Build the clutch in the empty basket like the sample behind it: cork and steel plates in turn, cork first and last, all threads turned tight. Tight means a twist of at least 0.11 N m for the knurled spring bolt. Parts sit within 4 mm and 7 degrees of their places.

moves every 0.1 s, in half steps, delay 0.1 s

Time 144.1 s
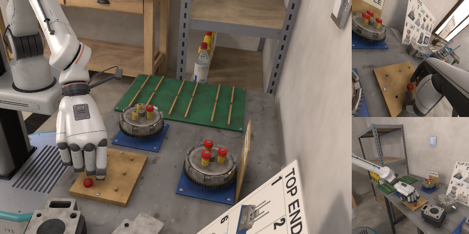C534 R457640393502600495534494406017t524540655i524594657m509562605r486557594l470555585e385535502

Ri500495500
Rt500502500i500495500
Ri500495500
Rt500503500i501494500
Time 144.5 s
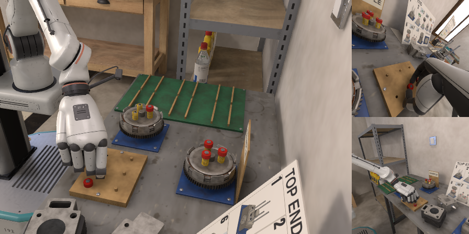C534 R457640393502600495534494406009t525545655i525588657m509562605r486557594l470555585e385535502

Rt500499499i500499499
Rt500501499i500498498m500500499r500501498l500500499
Rt501504498i501496497m500499495r500500496l501500496
Rt501506498i501495498r500500496
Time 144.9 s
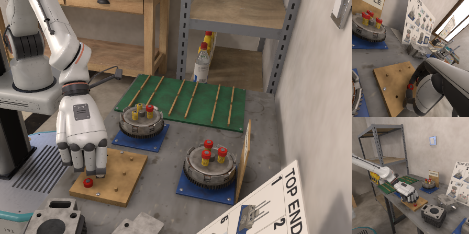C534 R457640393502600495534494406008t524544654i525585657m509562605r486557594l470555584e385535502

Rm500500495r500500496l501501496
Rt500506498i500495498m500500495r500500496l501501496
R499496503i501494498r500501496
R499494503m500500496r500501496l500501497
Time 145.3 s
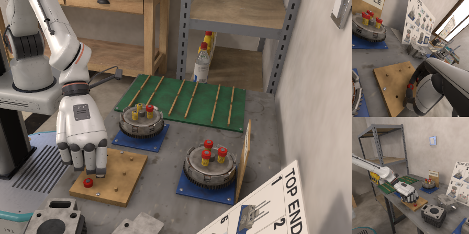C534 R457640393502600495534494406006t525546654i525584656m509562598r486557588l470556579e385535502

R498490501m500500496r500501496l500501497
R499484503
R501468506500498500500m500501496r500501496l500501497
R506454515500494500500
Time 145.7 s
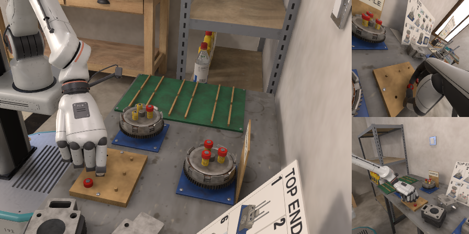C534 R457638393502600495534494406006t524546654i526584656m509561593r486558583l470557575e384535503

R518440538500486500500
R532436562500478500500t501506498m500502498r499502499l500501499
R542442582500472500500
R547452591502468499500
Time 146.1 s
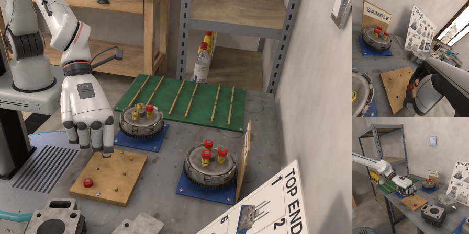C534 R461627401503600494543494410006t524546654i526584656m509563590r486559580l469559573e381531509

R548460592502466499500r500502499
R548464592502466499500
R543470584502470499500
R536478569502476499500
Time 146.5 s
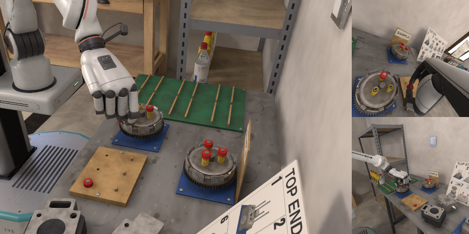C534 R471618420504600495563493423007t525546654i526584656m509564589r486561580l469559572e376528519

R523488547504482498500
R514494529504490500500
R506500515503494501500
R502502508
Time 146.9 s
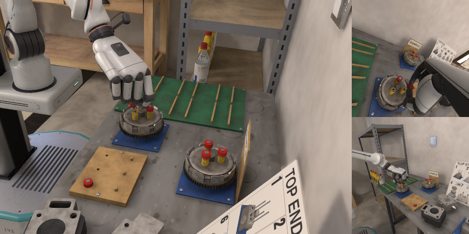C534 R476615431504600496573494432007t525546654i526584656m509564589r486561580l469559572e374527522

R500502504
hold
R498500501502500499500
hold
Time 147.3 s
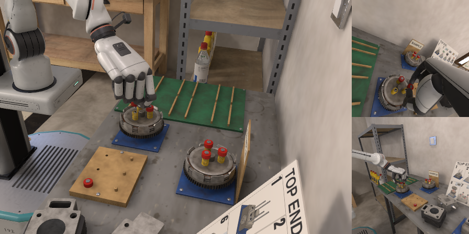C534 R477615433504600496574494433007t525546654i526584656m509564589r486561580l469559572e374527522

R500498500
hold
hold
hold
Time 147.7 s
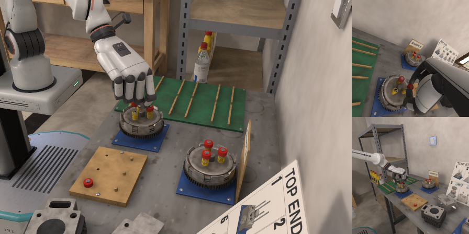C534 R477615432504600497574495433007t525546654i526584656m509564589r486561580l469559572e374527522

R498502501
R500506500
R500508500
R500508500
R498508501
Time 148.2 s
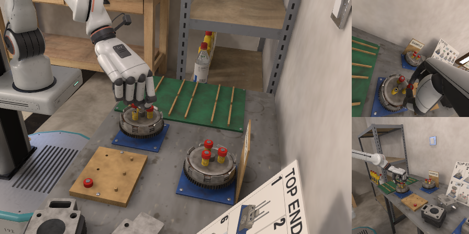C534 R477617432504600497574495433007t525546654i526584656m509564589r486561580l469559572e375527522

R498508501
R498506501
R498506501
R498506501
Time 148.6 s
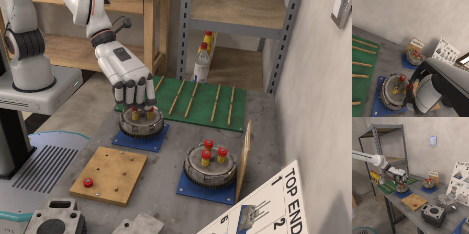C534 R477619432504600497574495433007t525546654i526584656m509564589r486561580l469559572e375527521

R498506501
hold
R498500501
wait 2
Rt501503499i500497499
Rt500500501i500499500
Rt500499500i500501500
Rt500498500i500502500
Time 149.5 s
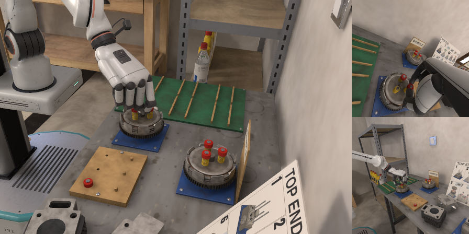C534 R477620432504600497574495433008t525546655i525585657m509564589r486561580l469559572e375527521

hold
hold
R509498504
R525496509t500502500
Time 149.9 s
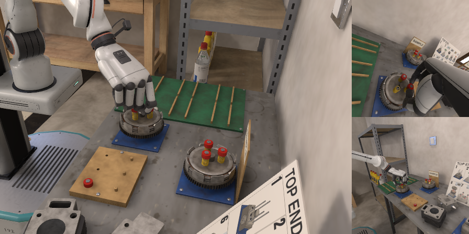C534 R477620432504600497574495433010t525544654i525587657m509564589r486561580l469559572e375527521

R521496518498500501500
R494496526
R463498511i500501500m500499502r500499502l500499502
R441500475
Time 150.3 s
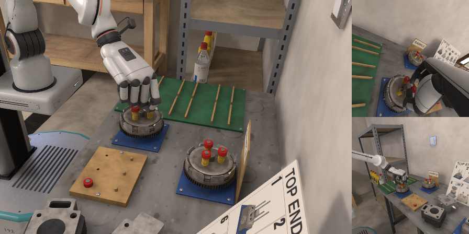C534 R479620436504600496574494433009t525546654i525588657m509564589r486561580l469559572e376527522

R456502449500500500500m500499505r500498503l501498503
R491504450i500493497r500499503l501500502
R533500482m500499504l501500502
R552498529m500499507r500498504l500499502
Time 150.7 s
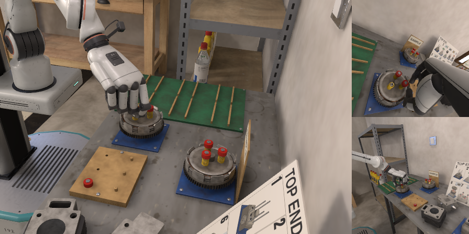C534 R474620427504600497574495433008t525546654i525587656m509563594r486559584l469558576e375527520

R537498555i500500501m500499508r500497505l500499502
R508500557m500500503l500499502
R469500519t505506498m500500502r500500503l501500502
R443498474t501501500m500500502r500501502l501500502
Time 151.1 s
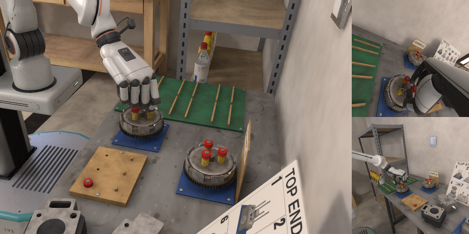C534 R479620436504600496574494433008t524545655i525588657m509562601r486556589l469557578e375527522

R456500449r500501502l501500502
R491504450i500493497r500500502l500500502
R533500482t499500500i500497498m500500501r500500502l500500502
R552500529i500500499m500500502r500500502l500500502
